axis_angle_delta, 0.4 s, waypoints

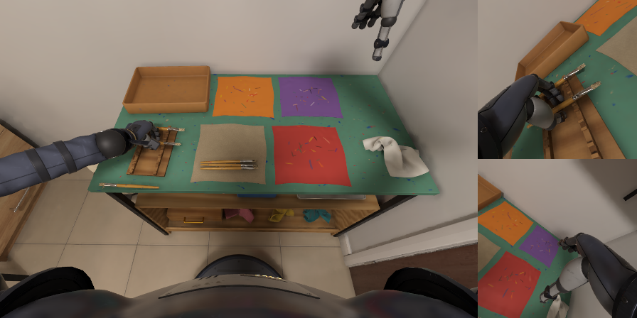R 552 -261 1177, 0 0 -100, 100 0 0, 96, tips 15 -12 123, 21 106 124, 4 106 125, -13 107 122, -28 104 102. L 561 303 807, 17 -1 -98, -98 6 -17, 19, tips 15 -30 124, 24 -64 125, 6 -63 125, -10 -40 66, -22 -39 60. Base. Head 0 58. Camera 119 0 1403, 53 0 -85, 0 -100 0

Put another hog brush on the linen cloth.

right position: 0.0 0.0 0.0
left position: 0.0 0.0 0.0; rotation: 0.63 -0.16 0.76 0.2; gripper: 0.9; thumb: 0.0 -0.5 0.0; index: 0.0 0.5 0.0; middle: 0.0 0.5 0.0; ring: 0.0 0.0 0.0; little: 0.0 0.0 0.0
base: 0.0 0.0 0.0
head: 0.1 0.0
